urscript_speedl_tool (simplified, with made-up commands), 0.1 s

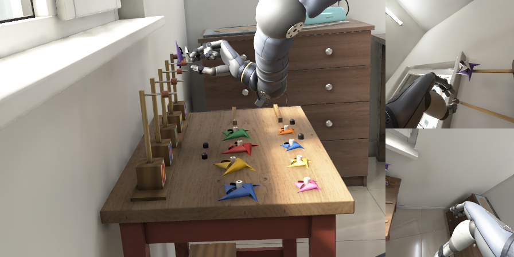R 377 -26 1610, 0 100 0, -76 0 65, 96, tips 15 -12 123, 21 106 124, 4 106 125, -13 107 122, -28 104 102. L -9 196 1272, -100 1 7, -5 67 -74, 20, tips 15 -29 124, 24 -65 126, 7 -64 126, -10 -40 66, -21 -39 60. Base. Camera 393, -2 29 96, 100 8 0

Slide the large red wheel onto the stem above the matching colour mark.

right: speedl(in_tool([0.000, 0.000, 0.000, 0.00, 0.00, 0.00]), a=5)
right: rq_move(0)
right: set_thumb([0.000, 0.000, 0.000])
right: set_index([0.000, 0.000, 0.000])
right: set_middle([0.000, 0.000, 0.000])
right: set_ring([0.000, 0.000, 0.000])
right: set_little([0.000, 0.000, 0.000])
left: speedl(in_tool([-0.002, -0.007, -0.165, 0.00, 0.00, 0.00]), a=5)
left: rq_move(201)
left: set_thumb([0.000, 0.000, 0.000])
left: set_index([0.000, 0.000, 0.000])
left: set_middle([0.000, 0.000, 0.000])
left: set_ring([0.000, 0.000, 0.000])
left: set_little([0.000, 0.000, 0.000])
set_base([0.000, 0.000, 0.00])
